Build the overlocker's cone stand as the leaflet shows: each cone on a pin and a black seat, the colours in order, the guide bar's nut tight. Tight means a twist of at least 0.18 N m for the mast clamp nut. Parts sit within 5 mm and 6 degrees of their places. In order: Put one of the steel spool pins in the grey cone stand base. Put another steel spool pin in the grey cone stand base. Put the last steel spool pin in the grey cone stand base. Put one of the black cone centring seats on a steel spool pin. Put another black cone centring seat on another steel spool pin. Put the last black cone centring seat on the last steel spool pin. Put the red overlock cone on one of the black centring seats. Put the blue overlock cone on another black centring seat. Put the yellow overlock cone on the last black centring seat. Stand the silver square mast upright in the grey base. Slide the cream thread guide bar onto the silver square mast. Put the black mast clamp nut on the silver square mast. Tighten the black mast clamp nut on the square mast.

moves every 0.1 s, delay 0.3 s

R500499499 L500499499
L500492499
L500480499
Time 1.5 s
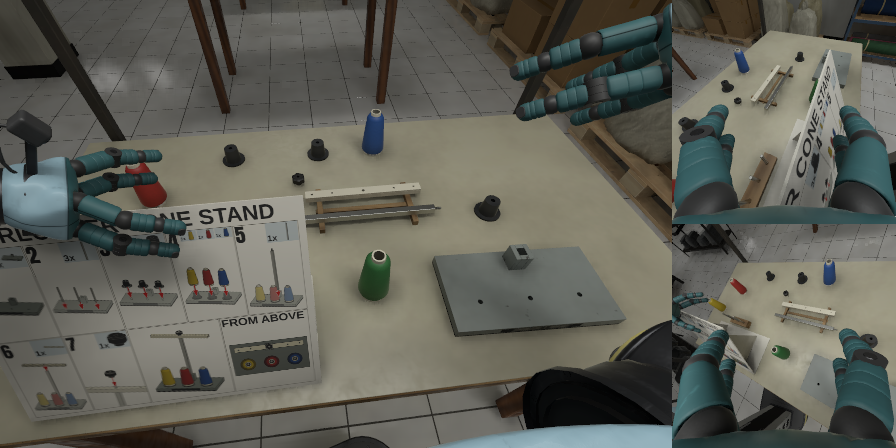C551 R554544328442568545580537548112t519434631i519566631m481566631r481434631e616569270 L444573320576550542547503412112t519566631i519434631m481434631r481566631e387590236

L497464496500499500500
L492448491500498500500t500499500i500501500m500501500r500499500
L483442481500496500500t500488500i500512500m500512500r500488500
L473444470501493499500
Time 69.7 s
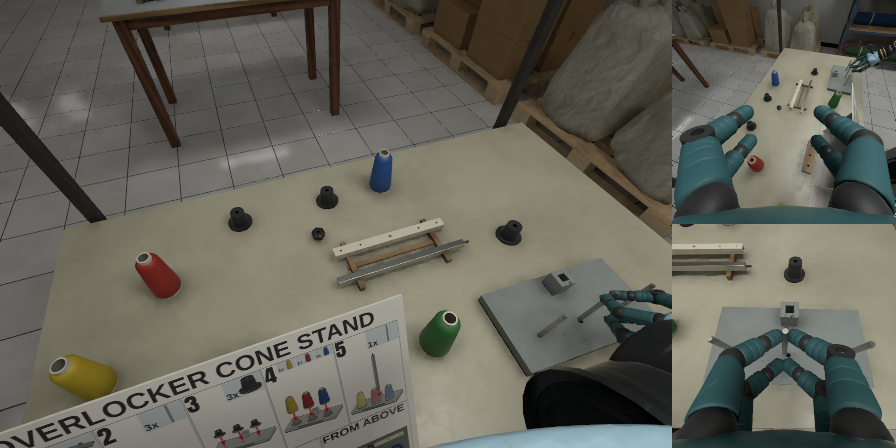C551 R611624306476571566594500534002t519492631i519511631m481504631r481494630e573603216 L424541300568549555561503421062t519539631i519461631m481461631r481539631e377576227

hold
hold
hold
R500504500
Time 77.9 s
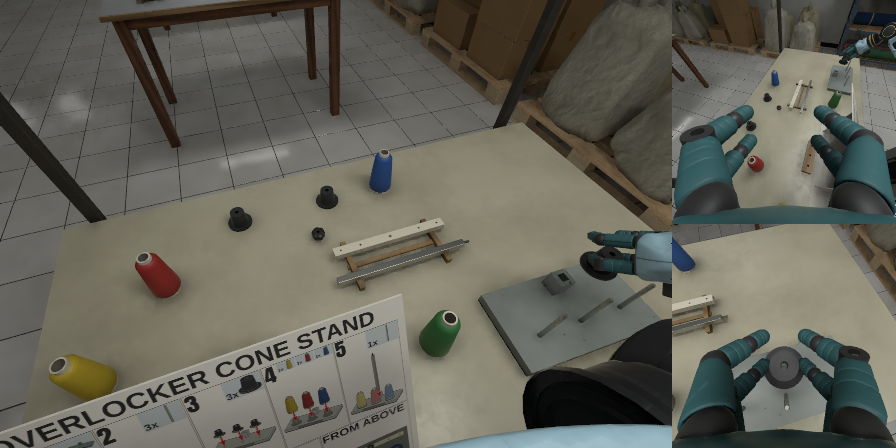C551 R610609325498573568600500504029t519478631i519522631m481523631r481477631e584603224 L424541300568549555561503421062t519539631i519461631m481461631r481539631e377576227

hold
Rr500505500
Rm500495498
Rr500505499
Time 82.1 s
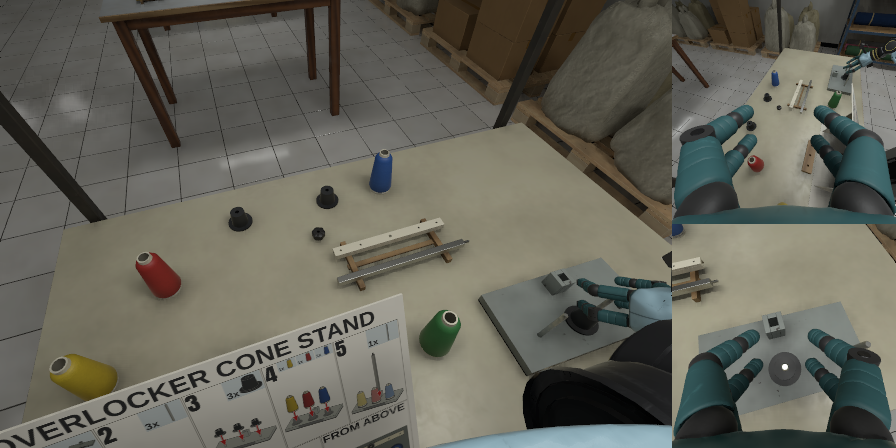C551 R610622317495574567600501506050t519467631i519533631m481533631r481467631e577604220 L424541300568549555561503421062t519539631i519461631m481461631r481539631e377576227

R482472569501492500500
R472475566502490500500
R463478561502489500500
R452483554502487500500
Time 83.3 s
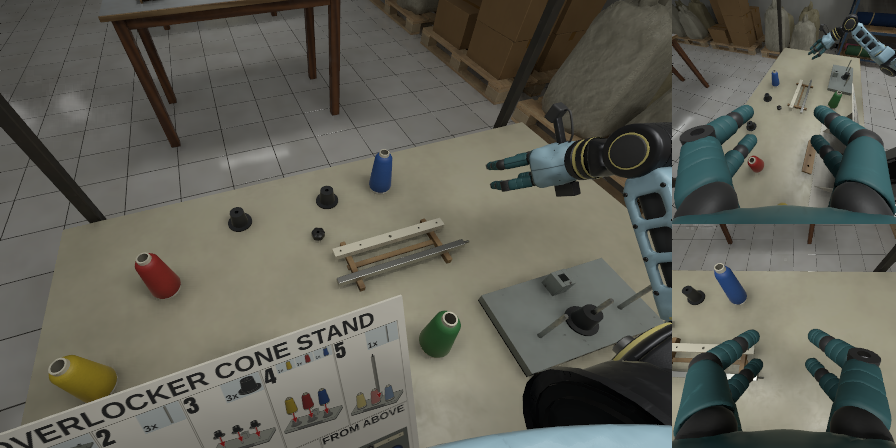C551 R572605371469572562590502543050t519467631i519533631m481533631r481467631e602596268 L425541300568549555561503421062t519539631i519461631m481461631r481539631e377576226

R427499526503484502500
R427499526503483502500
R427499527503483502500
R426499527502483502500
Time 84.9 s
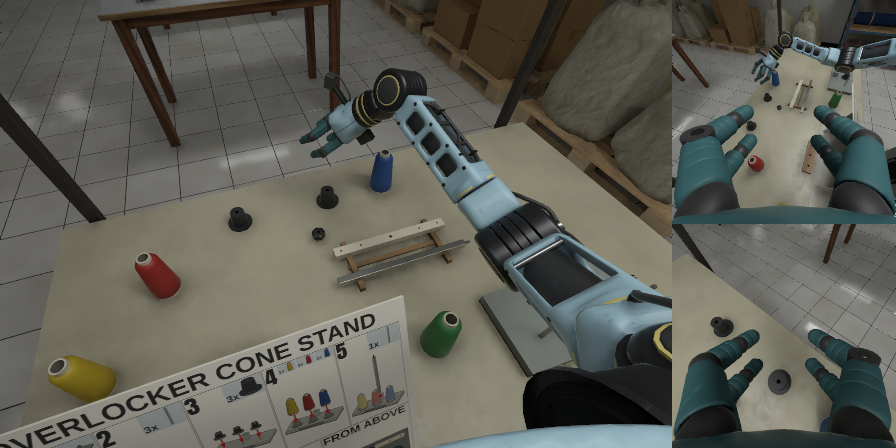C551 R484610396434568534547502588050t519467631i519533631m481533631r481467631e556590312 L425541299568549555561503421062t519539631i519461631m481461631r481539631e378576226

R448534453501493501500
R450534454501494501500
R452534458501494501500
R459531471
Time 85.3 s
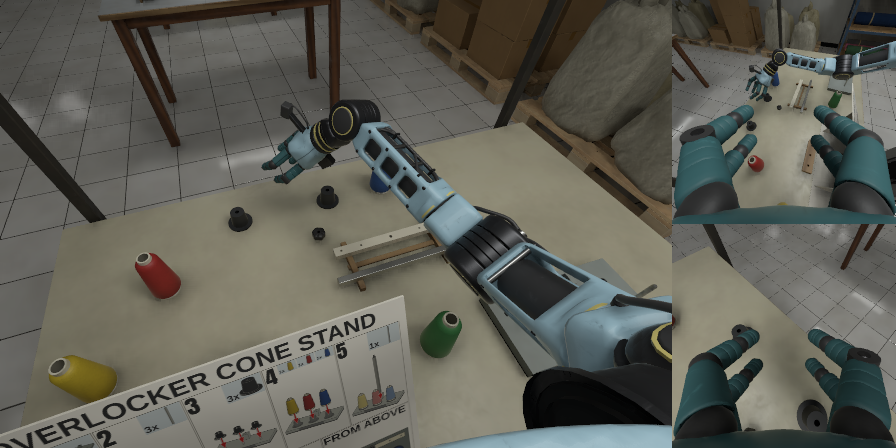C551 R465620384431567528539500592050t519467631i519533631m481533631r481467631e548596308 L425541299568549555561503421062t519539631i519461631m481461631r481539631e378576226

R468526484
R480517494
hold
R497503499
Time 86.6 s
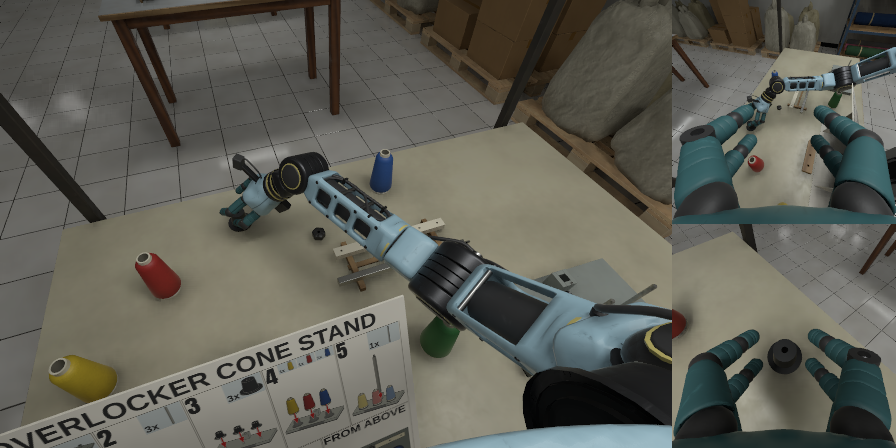C551 R445635373429566525533500594050t519467631i519533631m481533631r481467631e537598304 L425541299568549555561503421062t519539631i519461631m481461631r481539631e378576226

hold
hold
R502500499500500500500t500506500i500494500m500494500r500506500
Rt500503499i500495499m500495499r500505499
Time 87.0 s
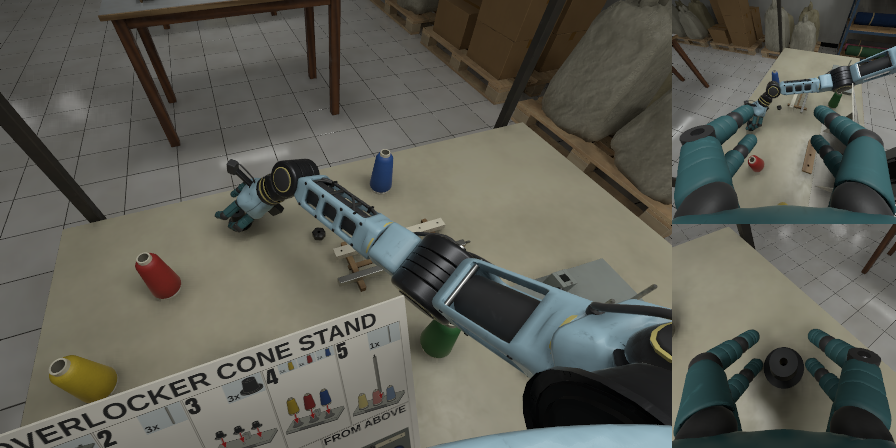C551 R441640374429566524533500595050t519467631i519533631m481533631r481467631e532595304 L425541299568549555561503421062t519539631i519461631m481461631r481539631e378576226

Rt500513497i500479495m500479495r500521495
Rt500504500i500495500m500495500r500505500
Rt500503501i500497501m500497501r500503501
Rt500500501i500499501m500497500r500503500
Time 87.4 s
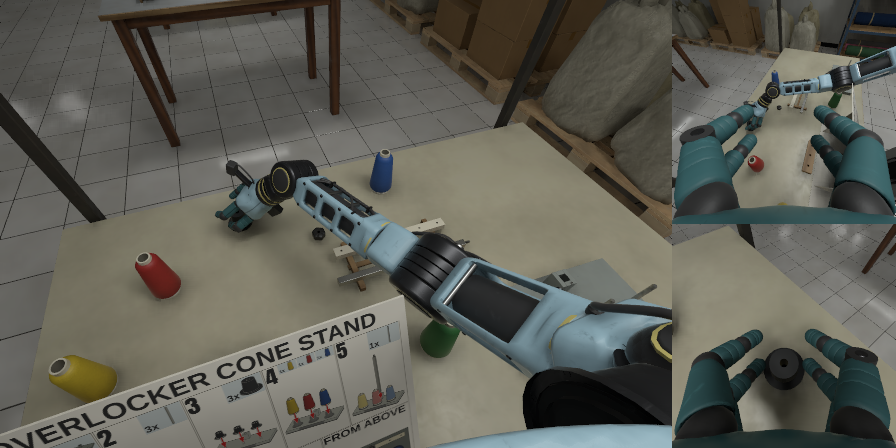C551 R441640374429566524533500595037t519473630i519526630m481526630r481474630e531595304 L425541299568549555561503421062t519539631i519461631m481461631r481539631e378576226

Rt500512496i500481493m500480493r500520493
Rt500521492i500468485m500467485r500533485
Rt500516494i500474488m500470487r500529487
Rt500491504i500516505m500501501r500499501
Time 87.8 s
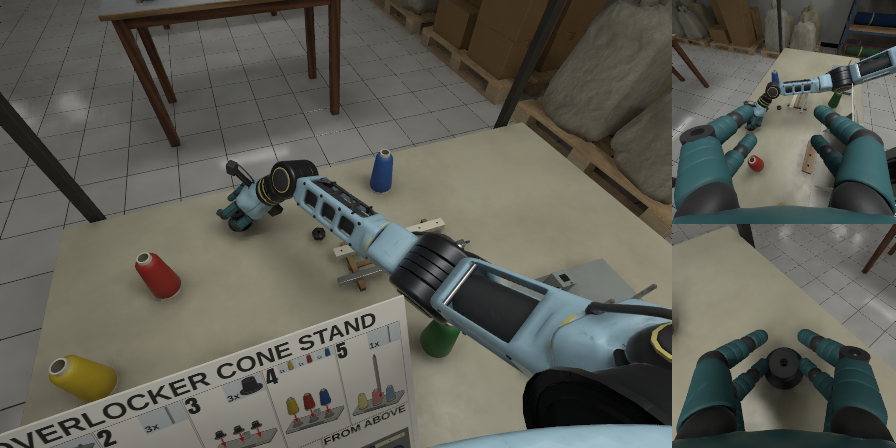C551 R441640374429566524533500595023t519479630i519518630m481522630r481478630e531595304 L425541299568549555561503421062t519539631i519461631m481461631r481539631e378576226

Ri500522508
Ri500520507m500501501r500499501
hold
hold
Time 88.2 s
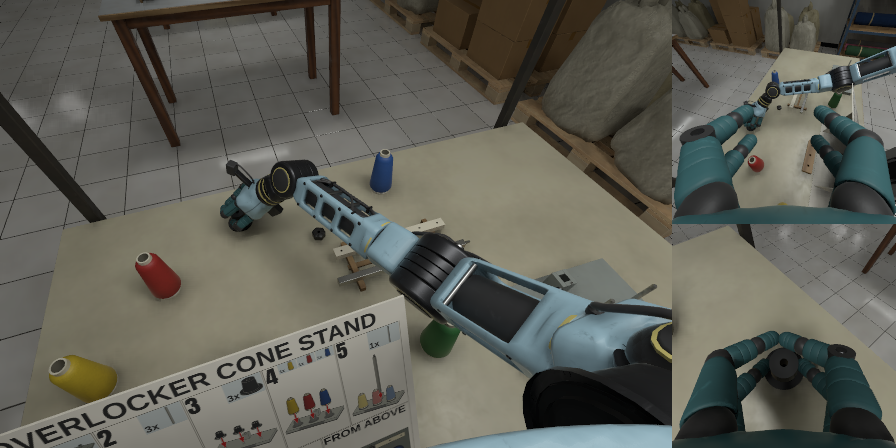C551 R441640374429566524533500595015t519482630i519513628m481523631r481477631e531595304 L425541299568549555561503421062t519539631i519461631m481461631r481539631e378576226

hold
Rr500502500
hold
Rm500498500
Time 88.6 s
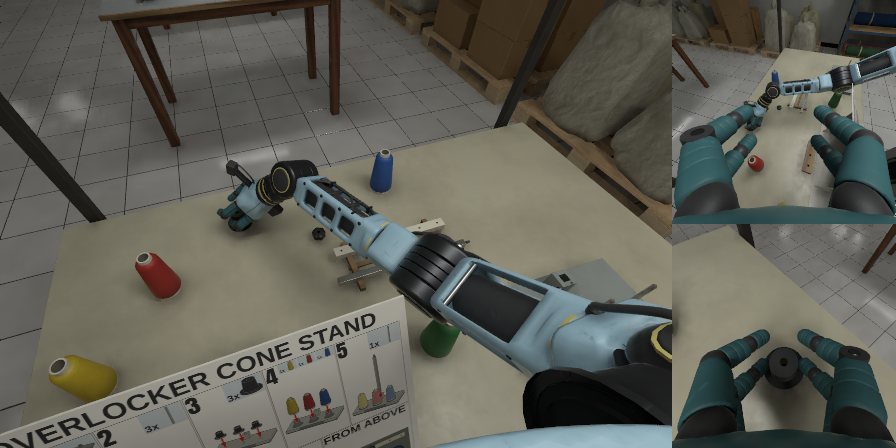C551 R441640374429566524533500595028t519478631i519522631m481524631r481476631e531595304 L425541299568549555561503421062t519539631i519461631m481461631r481539631e378576226

Rr500502500
R501498499
Rr500503499
hold
R502499499m500497499
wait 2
Rm500497499
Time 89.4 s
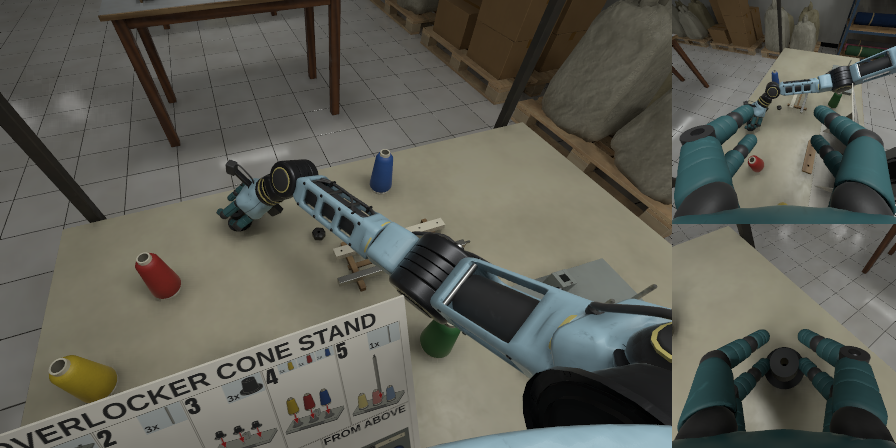C551 R441639374429566524533500595028t519478631i519522631m481524632r481477631e531595304 L425541299568549555561503421062t519539631i519461631m481461631r481539631e378576226

R502493500r500503500
R504481500m500497499
R514468503500502500500
R528458507500505500500m500497499r500504499e529503507
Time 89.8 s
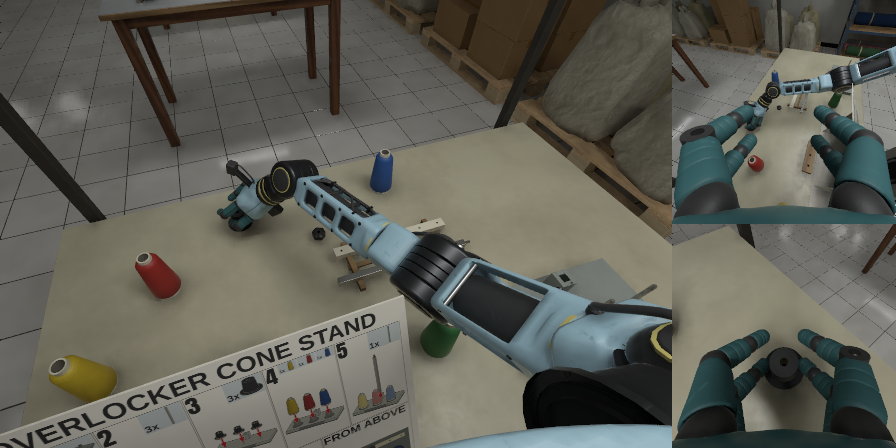C551 R441639374429566524533500595028t519478631i519522631m481523631r481477631e532595304 L425541299568549555561503421062t519539631i519461631m481461631r481539631e378576226

R543453511500509500500
R551451514500510501500
R557452514500511501500m500496499
R560454512500512500500
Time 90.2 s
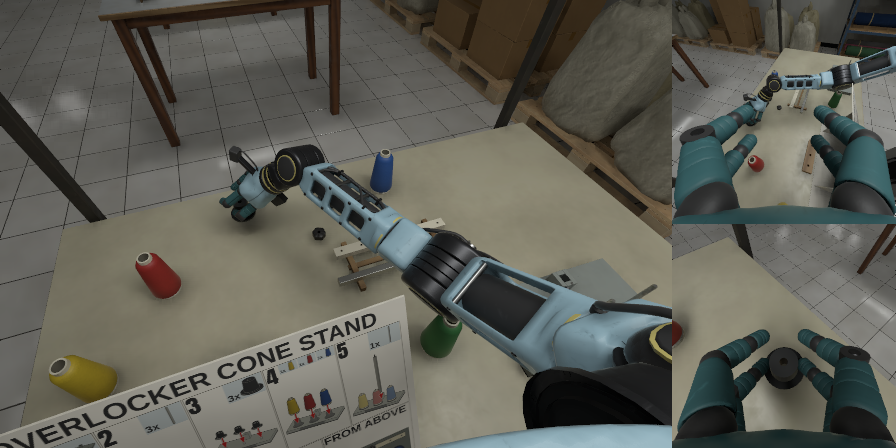C551 R448628376430566528537500593028t519478631i519522631m481523631r481477632e539596306 L425541299568549555561503421062t519539631i519461631m481461631r481539631e378576226

R563457508500513500500
R567463502499514500500
R571470496500515500500r500504498
R573478489500516500500
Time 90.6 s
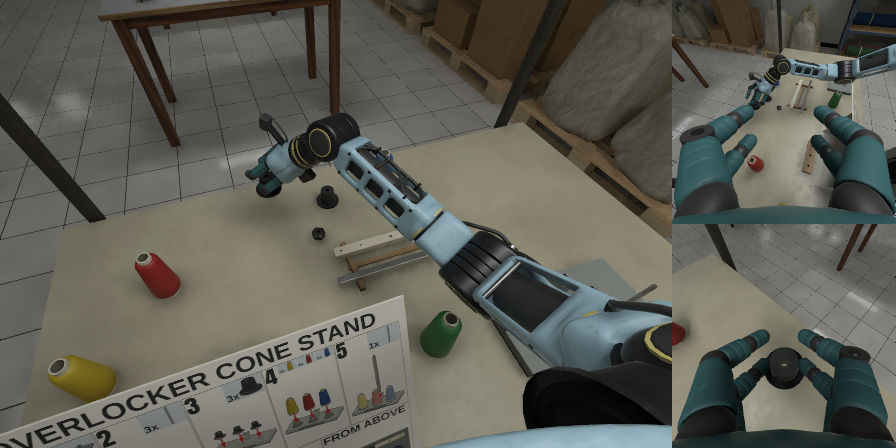C551 R465614380434566536548500588028t519478631i519522631m481523631r481477631e552598306 L425541299568549555561503421062t519539631i519461631m481461631r481539631e378576226

R574486483500517500500
R573492478499517500500e556505470
R573496475499517500500m500495499
R572498473499517500500
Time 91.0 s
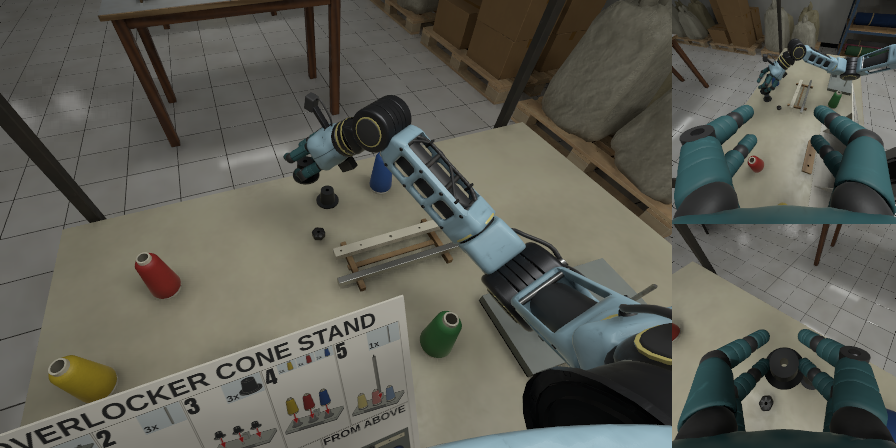C551 R487606378441566547563500578028t519478631i519522631m481523631r481477631e568600301 L425541299568549555561503421062t519539631i519461631m481461631r481539631e378576226

R572499473500517499500r500505499
R572500473500517499500
R572500473500517499500r500505500
R572500473499517499500
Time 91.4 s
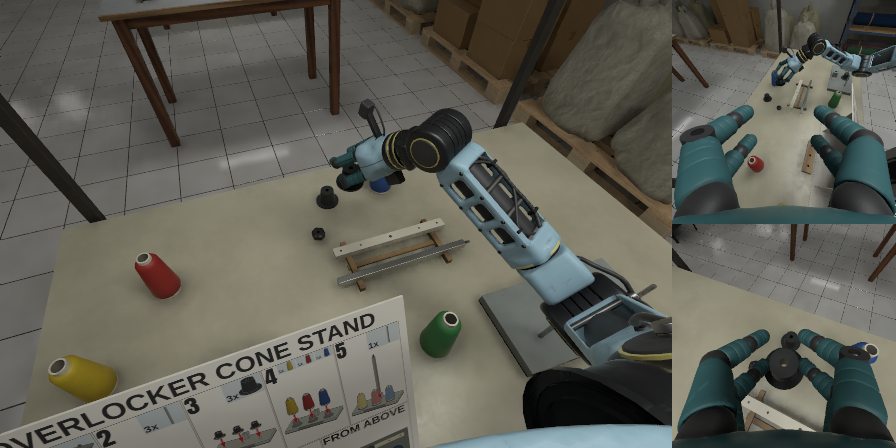C551 R510605371450565557576501565029t519478631i519522631m481523631r481477631e585601289 L425541300568549555561503421062t519539631i519461631m481461631r481539631e377576226

R572500473499517499500
R572500473499517499500
R573500473500518499500
R573500473500518499500m500495499
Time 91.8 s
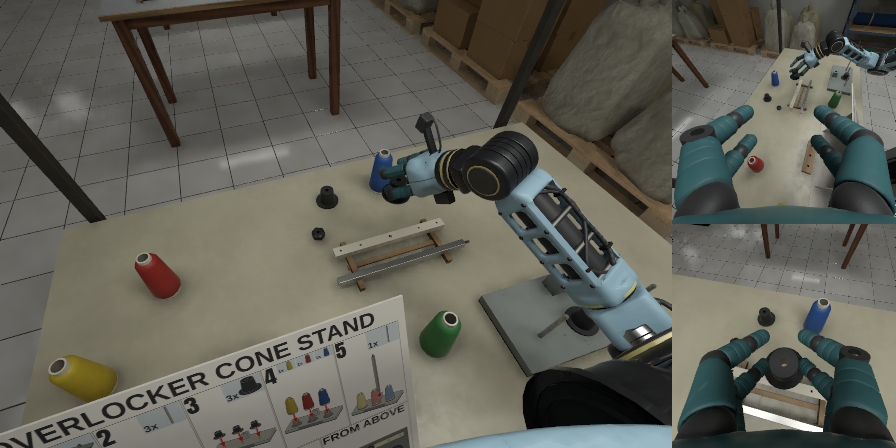C551 R532605363461566565586501550029t519478631i519522631m481523631r481477631e598600272 L425541300568549555561503421062t519539631i519461631m481461631r481539631e377576226

R574501472500518499500
R574501472499518499500
R574501473499518499500r500505498
R574501473499518499500
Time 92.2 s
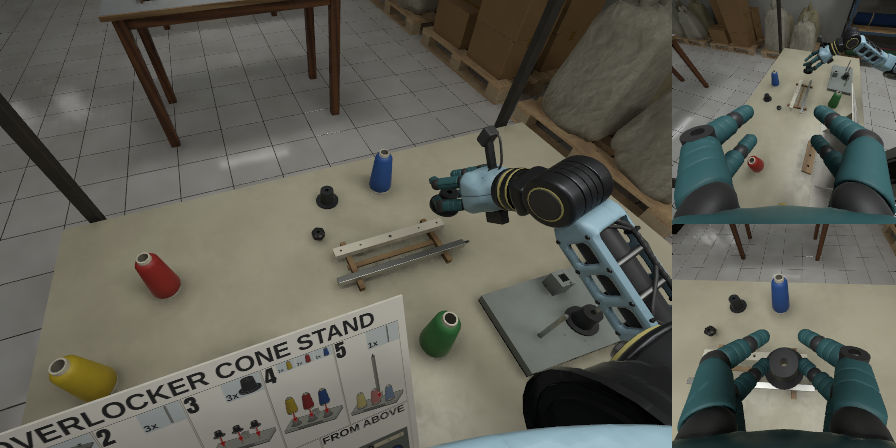C551 R555605354474565571594501534029t519478631i519522631m481523631r481477632e599601253 L425541300568549555561503421062t519539631i519461631m481461631r481539631e377576226

R574501473500518499500
R574501472500519499500e486497461
R574501472500519499500r500506499e487495466
R573500472500518499500
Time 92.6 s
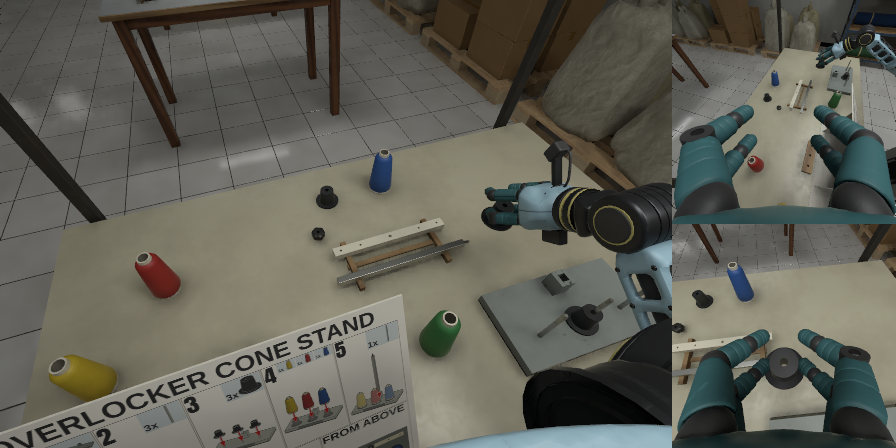C551 R578605346487566574599501516029t519478631i519522631m481523631r481477631e595601237 L425541300568549555561503421062t519539631i519461631m481461631r481539631e377576227

R574500473500518499500m500494499
R574500472500518499500
R573501473500518500500
R571503473500518500500
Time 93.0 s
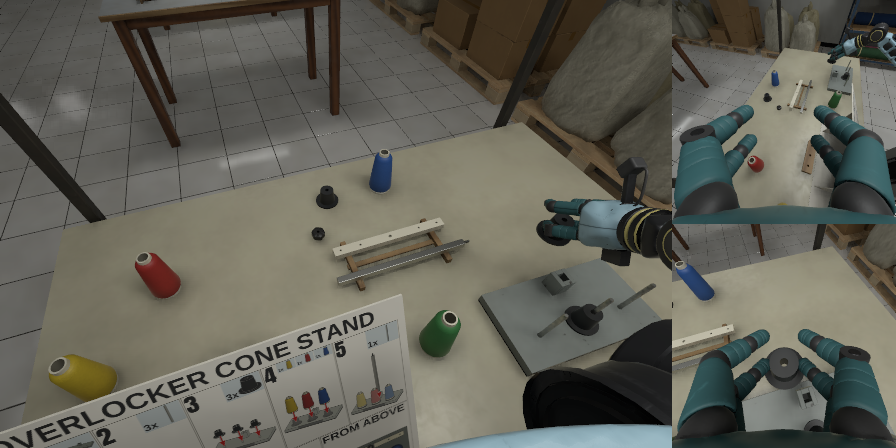C551 R600605338501566575600501498029t519478631i519522631m481523631r481477631e591600227 L424541300568549555561503421062t519539631i519461631m481461631r481539631e377576227

R560508477500515500500
R543516483500511499500r500506498
R525519489
R512515494
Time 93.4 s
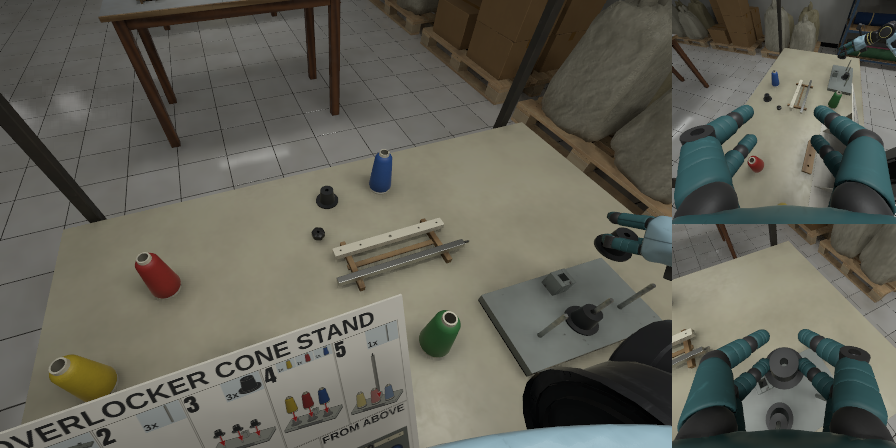C551 R622606330515566574598501480029t519478631i519522631m481523631r481477631e589599224 L424541300568549555561503421062t519539631i519461631m481461631r481539631e377576227

Re499499497
hold
Rm500494498
hold
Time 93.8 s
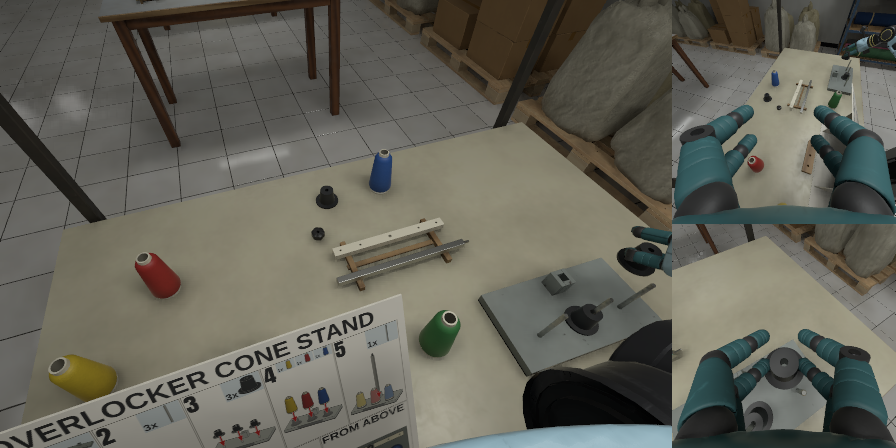C551 R628610328519566573597500475029t519478631i519522631m481523631r481477631e587600223 L424541300568549555561503421062t519539631i519461631m481461631r481539631e377576227

hold
hold
hold
hold
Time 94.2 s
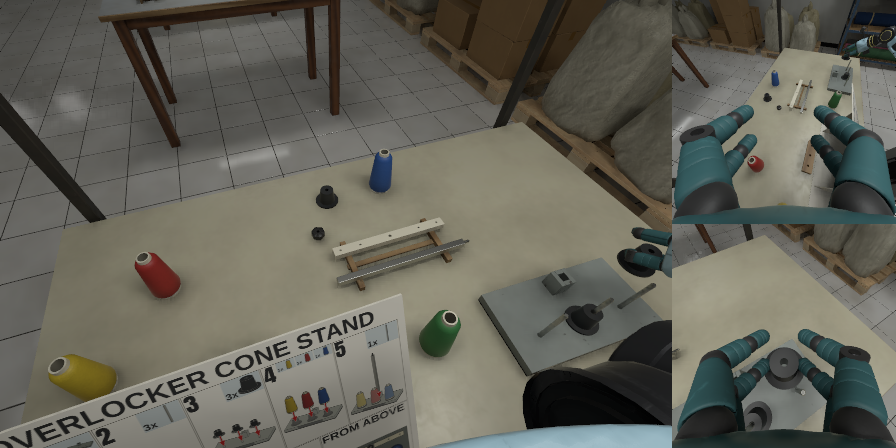C551 R628610328519566573597500475029t519478631i519522631m481523631r481477631e587599222 L424541300568549555561503421062t519539631i519461631m481461631r481539631e377576227

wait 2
R503500491
R507501483
R510502475500501501500
R512504472
R510507478m500494499r500506499
R506509486500500500500
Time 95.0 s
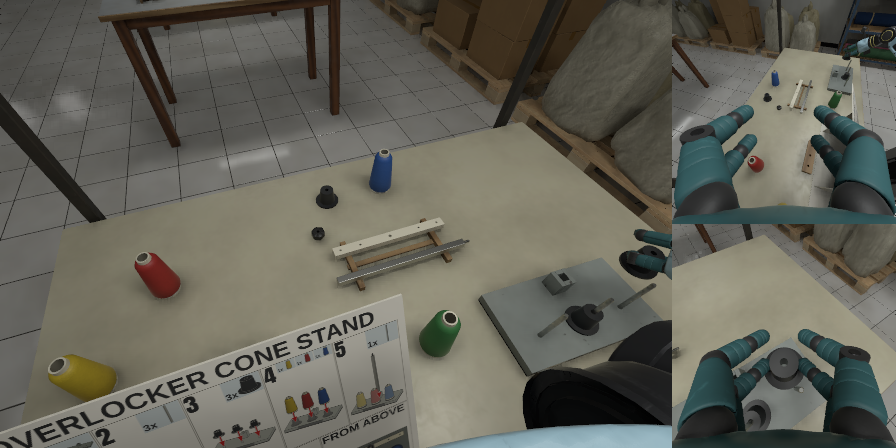C551 R629611325519566573597500475029t519478631i519522631m481523631r481477631e585599220 L424541300568549555561503421062t519539631i519461631m481461631r481539631e377576227

R503508494
hold
Rm500493498
R500501499
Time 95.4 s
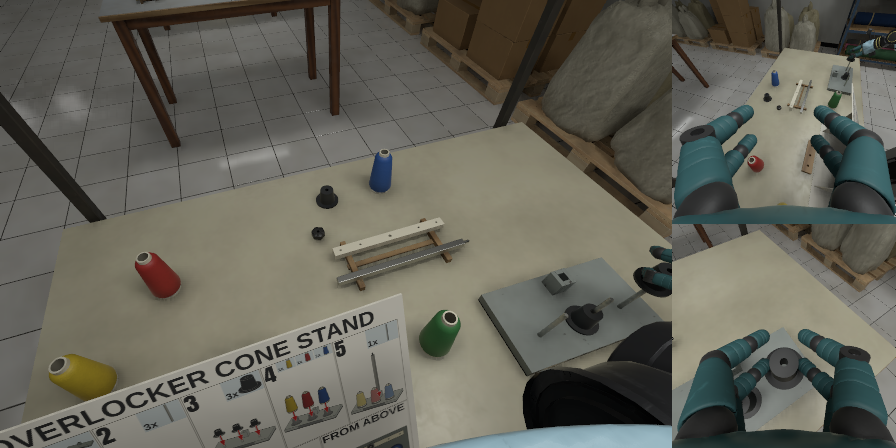C551 R632613319519566573597501474029t519478631i519522631m481523631r481477631e582599217 L424541300568549555561503421062t519539631i519461631m481461631r481539631e377576227

hold
R500500499
hold
R500501499
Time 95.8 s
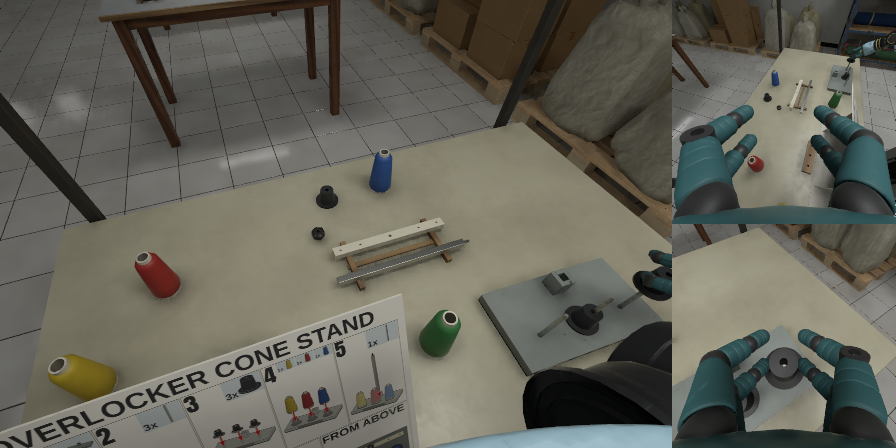C551 R632614319519566573597501474029t519478631i519522631m481522631r481477631e582599217 L424541300568549555561503421062t519539631i519461631m481461631r481539631e377576227

R500508499r500507498
R500517499
R500528500
R500535500m500494499
R500539500
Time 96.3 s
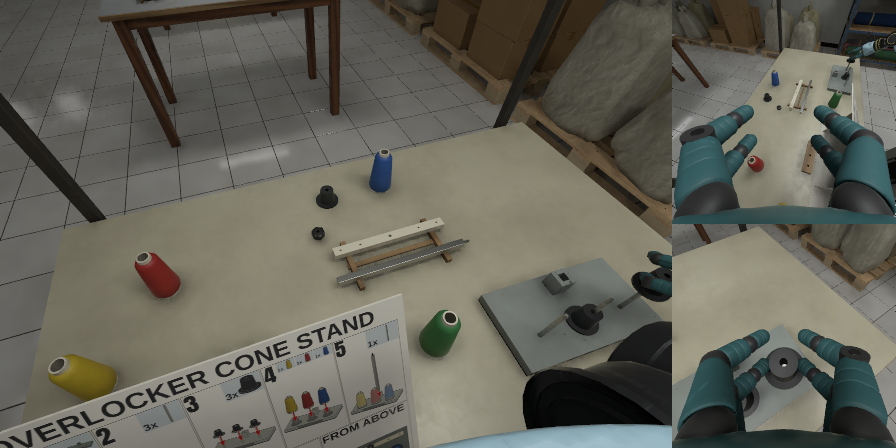C551 R632616318519566573597500474029t519478631i519522631m481522631r481477631e581599217 L424541300568549555561503421062t519539631i519461631m481461631r481539631e377576227

R500539499
R500534499
R500526499t500494500i500506500m500500498r500500498
R500517499t500491500i500509500m500504499r500496499
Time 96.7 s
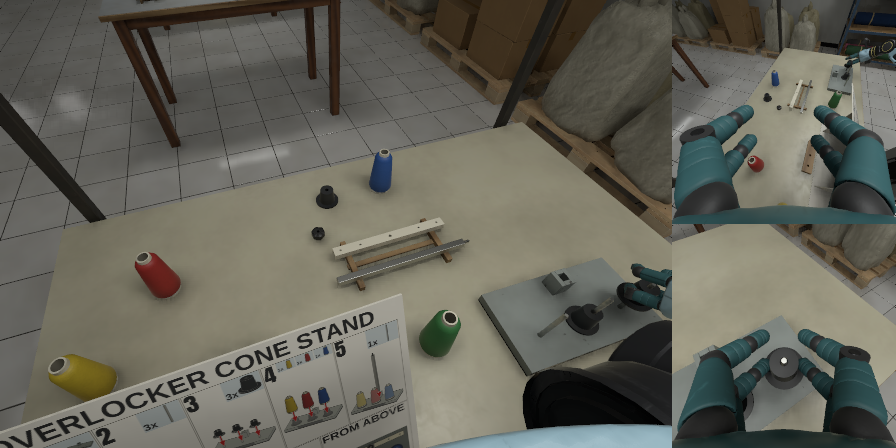C551 R632627319519566573597501474029t519478631i519522631m481523631r481477631e577602217 L424541300568549555561503421062t519539631i519461631m481461631r481539631e377576227

Rm500505499r500495499
Rt500496500m500506500r500494500
Rm500505500
Rm500504501r500496501
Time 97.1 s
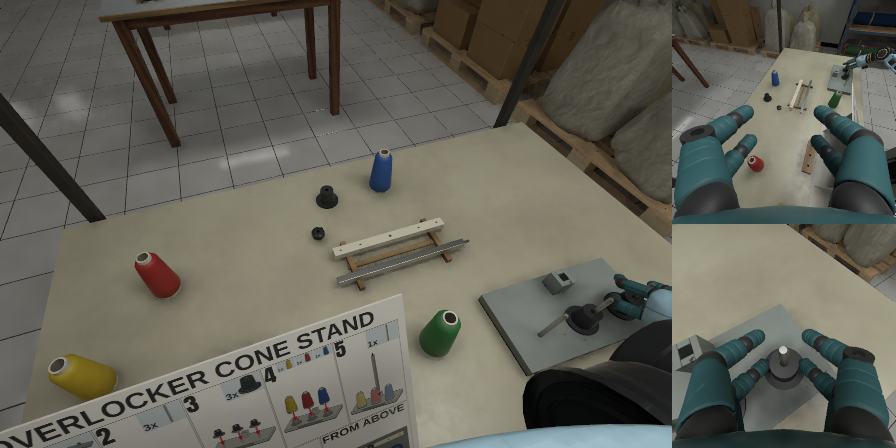C551 R632634319519566573597501474044t519469631i519530631m481526630r481474630e576603218 L424541300568549555561503421062t519539631i519461631m481461631r481539631e377576227

hold
hold
R499490494
R497479489500499500500
R497467488499496501500
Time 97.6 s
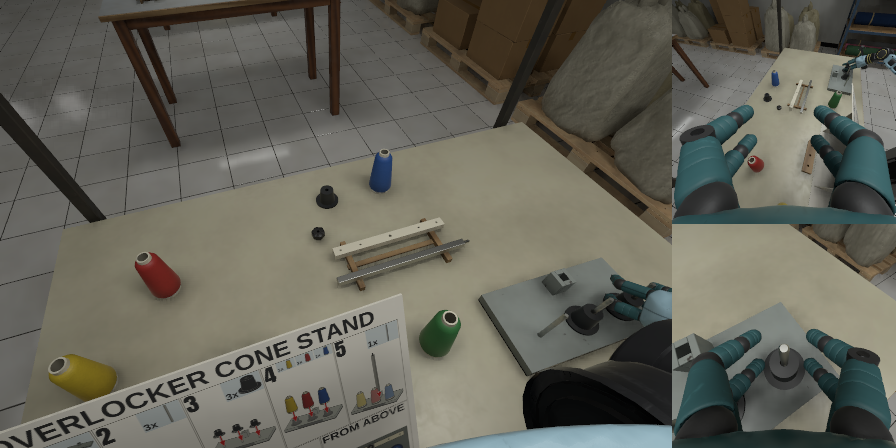C551 R632634319519566573597501474046t519469631i519531631m481531631r481469631e575603218 L424541300568549555561503421062t519539631i519461631m481461631r481539631e377576227

R499461491498492502500
R502462500497486504500
R504465508496482505500t500498500i500502500m500502500r500498500
R505469514496479506500
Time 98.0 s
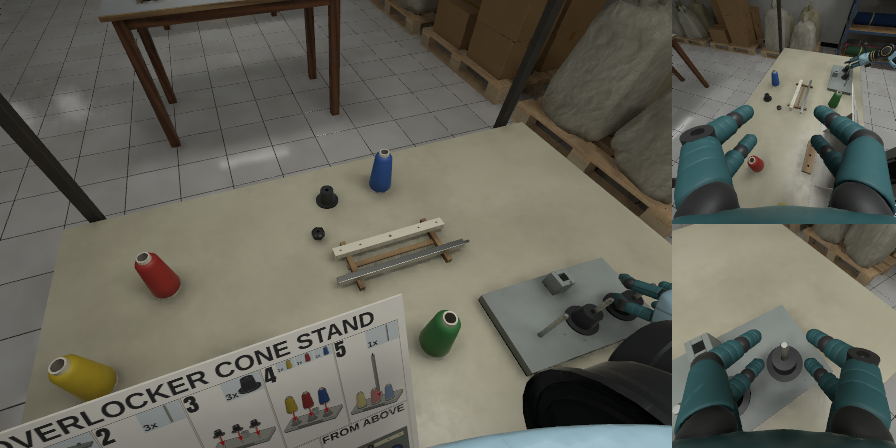C551 R632626316517567573597501477046t519469631i519531631m481531631r481469631e577600215 L424541300568549555561503421062t519539631i519461631m481461631r481539631e377576227

R503471517496478506500
R496473520496477505500
R488477523497477504500
R475483527498477503500
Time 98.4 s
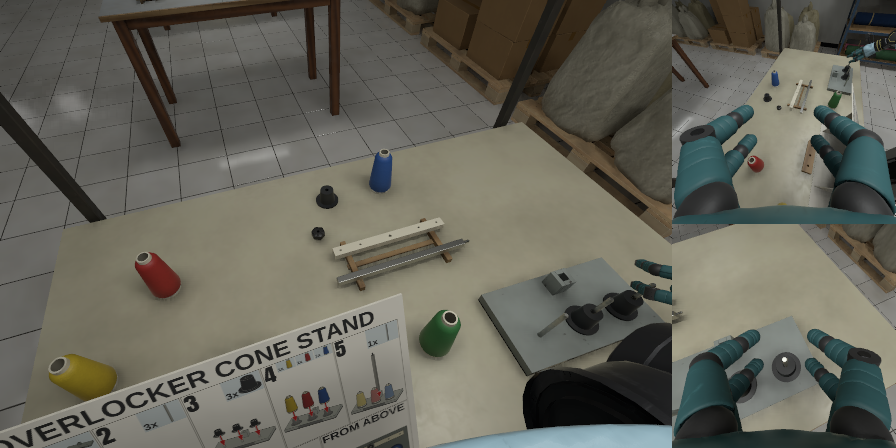C551 R632616319498570571600506497049t519467631i519532631m481533631r481468631e590594219 L424541300568549555561503421062t519539631i519461631m481461631r481539631e377576227

R463490529499478503500
R453497530500481502500
R448503528500484501500
R446507527501486500500
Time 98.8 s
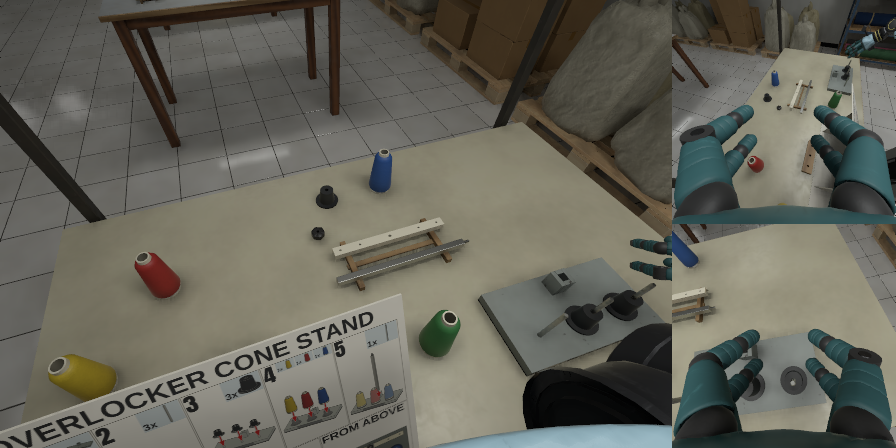C551 R626610327478572566597510522050t519467631i519533631m481533631r481467631e600591227 L424541300568549555561503421062t519539631i519461631m481461631r481539631e377576227

R446509525502487500500
R446509525503488500500
R446510525502488500500
R445510525502488500500
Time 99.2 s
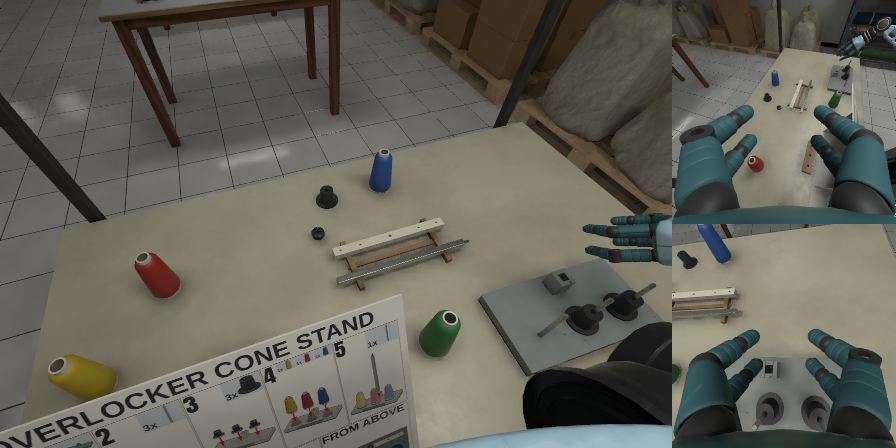C551 R609612336467572561592511538050t519467631i519533631m481533631r481467631e602592233 L424541300568549555561503421062t519539631i519461631m481461631r481539631e377576227

R445510525502488500500
R446510525503488501500
R446510525503489501500
R446510525503489500500
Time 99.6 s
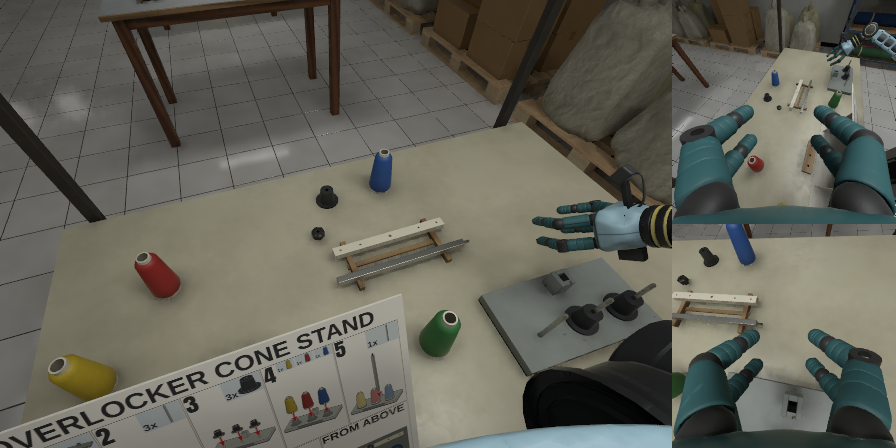C551 R592615344459571558586510549050t519467631i519533631m481533631r481467631e603593239 L424541300568549555561503421062t519539631i519461631m481461631r481539631e377576227

R445509525503489500500
R446509525502488500500
R446509525502488500500
R446509525502488500500
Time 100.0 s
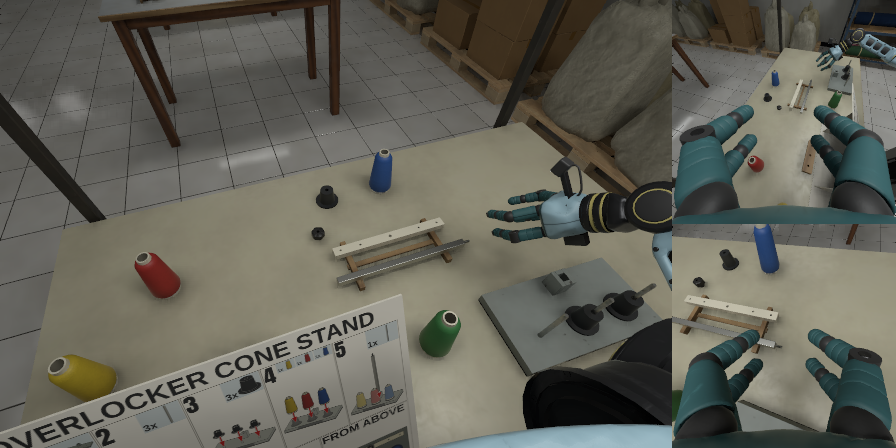C551 R575619352452569554580508560050t519467631i519533631m481533631r481467631e604594248 L424541300568549555561503421062t519539631i519461631m481461631r481539631e377576227

R446510525503488500500
R446510525503489500500
R446510525503489500500
R446509525503489500500
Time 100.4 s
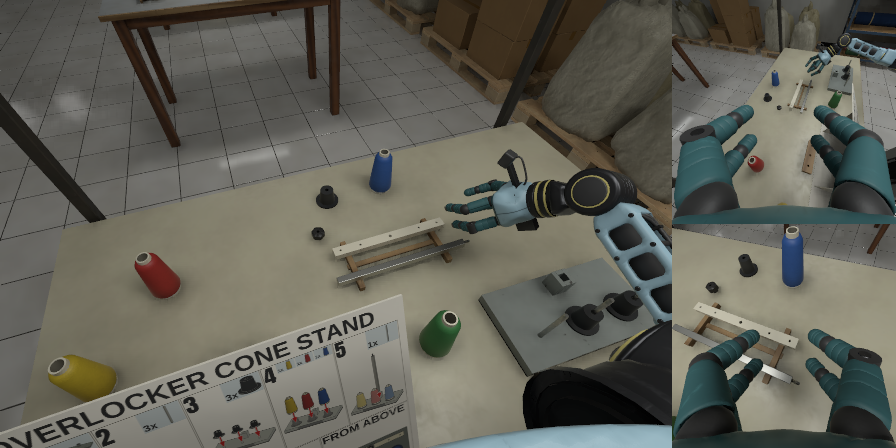C551 R558622360445569548571507570050t519467631i519533631m481533631r481467631e605594260 L425541300568549555561503421062t519539631i519461631m481461631r481539631e377576227

R446509525503488501500
R446509526503488500500
R445509526503488500500
R445509526503489500500
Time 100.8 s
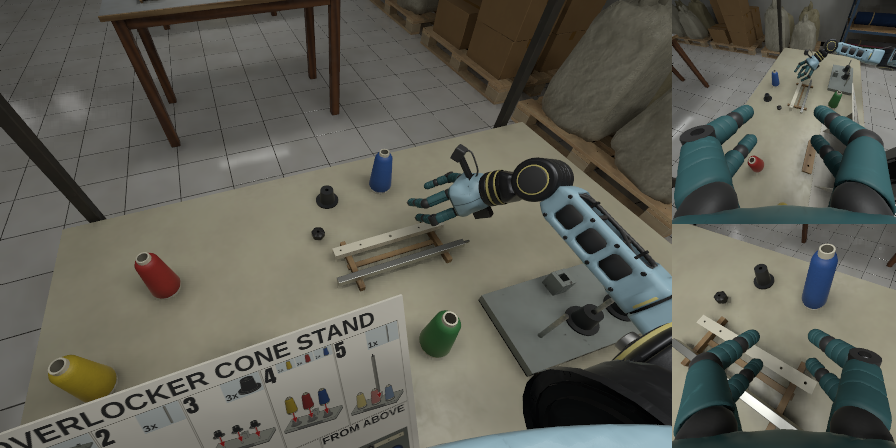C551 R541625369440568542562505579050t519467631i519533631m481533631r481467631e601595274 L425541300568549555561503421062t519539631i519461631m481461631r481539631e377576226

R444509525503489500500
R444509525503489500500
R444508525503488500500
R444508525502488500500
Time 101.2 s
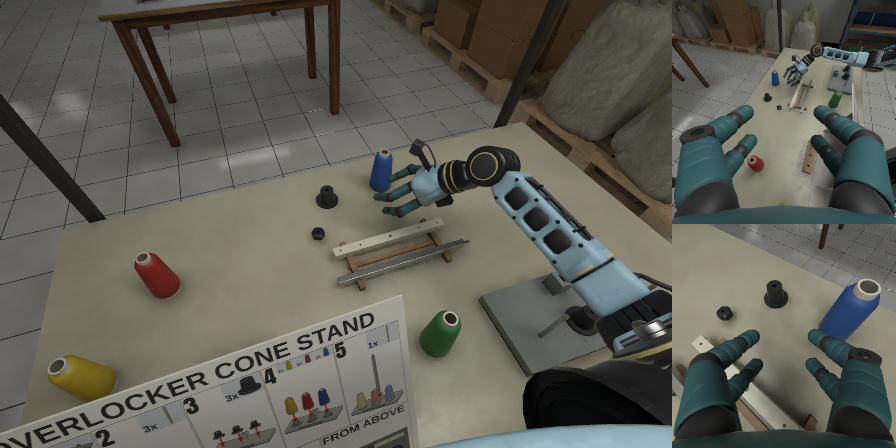C551 R524629377435567536551504586050t519467631i519533631m481533631r481467631e591598287 L425541300568549555561503421062t519539631i519461631m481461631r481539631e377576226

R446508525502489500500
R451507521502490500500
R460505517502492500500
R474503511502495500500
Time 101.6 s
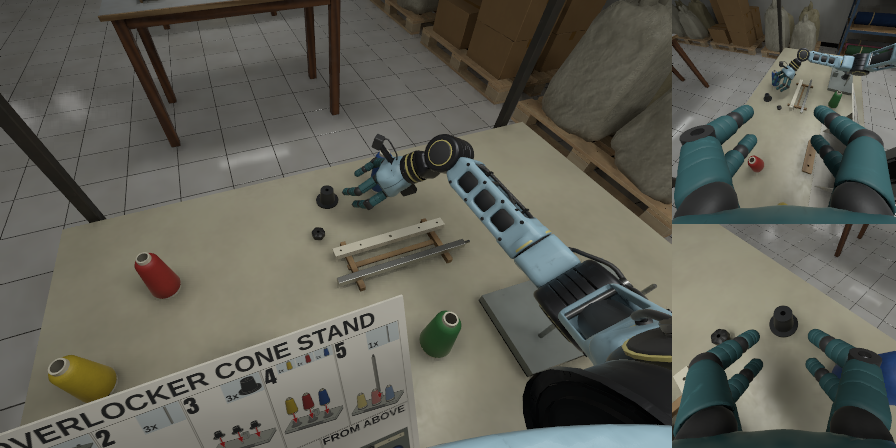C551 R507632385431566528539502592050t519467631i519533631m481533631r481467631e576599299 L425541300568549555561503421062t519539631i519461631m481461631r481539631e377576226

R486501505
hold
hold
hold
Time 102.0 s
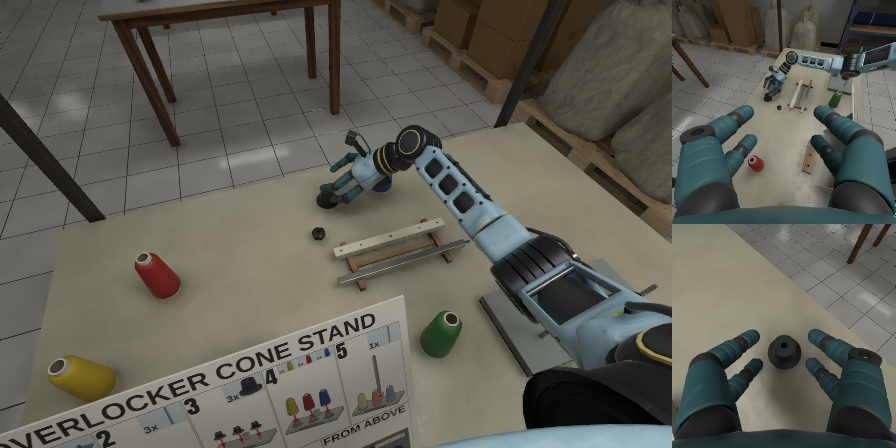C551 R497634390429566524533501595050t519467631i519533631m481533631r481467631e566597305 L425541299568549555561503421062t519539631i519461631m481461631r481539631e378576226

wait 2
R494505501
R489512503
R485516504501500500500
R485516504
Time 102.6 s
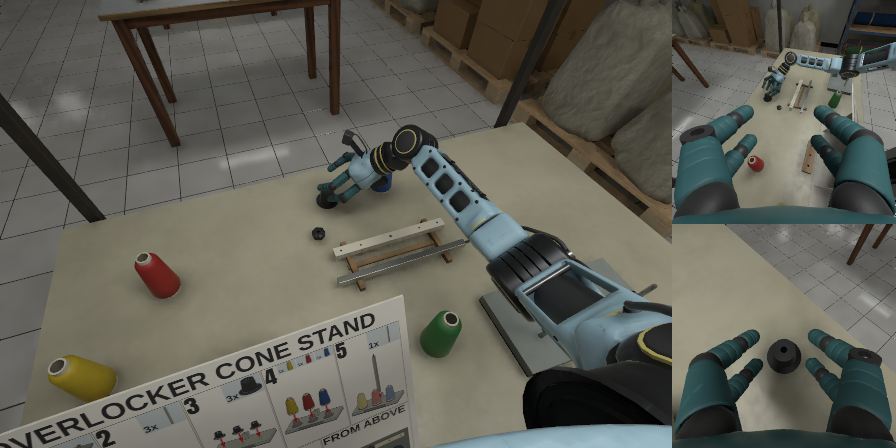C551 R497634390429566524533500594050t519467631i519533631m481533631r481467631e565597305 L425541299568549555561503421062t519539631i519461631m481461631r481539631e377576226

R490511502
R495506501
hold
R500500499t500506500i500494500m500494500r500506500
